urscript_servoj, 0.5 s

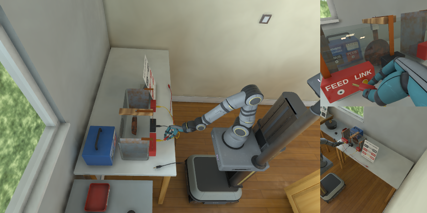R joints 31 6 34 138 7 -24 57, 515 47 939, 56 56 -61, 71 -71 1, 2, tips 13 30 104, 13 51 106, 6 38 53. Torso joints 491. Base. Camera 627 629 1906, -6 -65 -76, -100 1 7
servoj([0.5459, 0.0977, 0.5959, 2.4161, 0.1137, -0.4272, 0.9931])
rq_move(250)
set_thumb([0.013, 0.030, 0.104])
set_index([0.013, 0.051, 0.106])
set_middle([0.006, 0.038, 0.053])
set_torso([0.491])
set_base([0.000, 0.000, 0.0000])

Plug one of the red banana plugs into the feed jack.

servoj([0.1735, 0.2482, 0.6346, 2.2734, 1.3209, -0.8454, 0.2850])
rq_move(254)
set_thumb([0.014, 0.047, 0.098])
set_index([0.016, 0.034, 0.100])
set_base([0.000, 0.000, 0.0001])
